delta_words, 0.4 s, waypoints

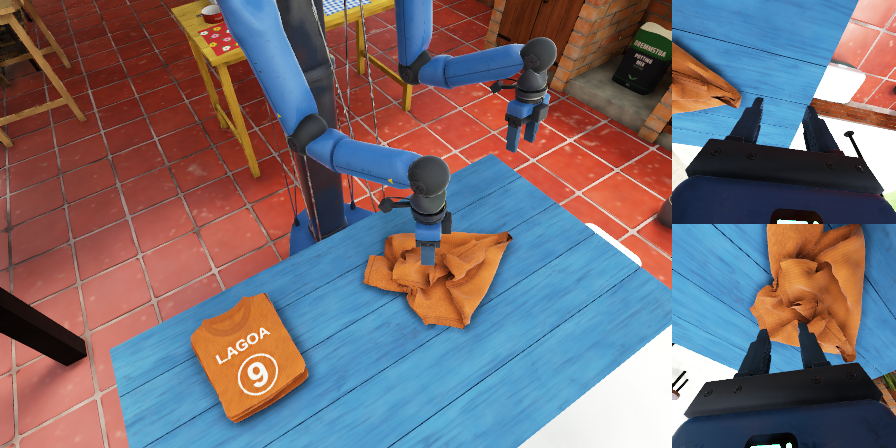R 155 726 478, 10 99 -8, 17 6 98, 40. L 439 693 790, 9 98 -15, 84 0 54, 56. Base. Camera 1676, -6 79 61, 100 7 0

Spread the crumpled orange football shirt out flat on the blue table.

R left 42 down 6 near 26 tipaway 4 cw 26 tipleft 2 L right 0 B500500500
